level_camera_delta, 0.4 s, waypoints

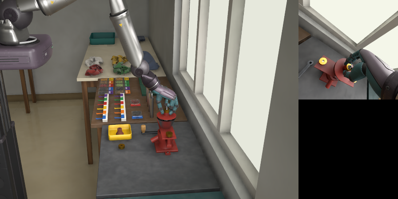R 77 572 1252, 2 100 2, 100 -2 10, 17, tips 15 29 124, 24 60 126, 7 62 125, -10 43 56, -22 42 51. Base. Camera 751, 0 38 92, 100 0 0

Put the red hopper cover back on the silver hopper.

R500510500500500500505t501497500i500503500m500503500r500500500l500500500 B500500500
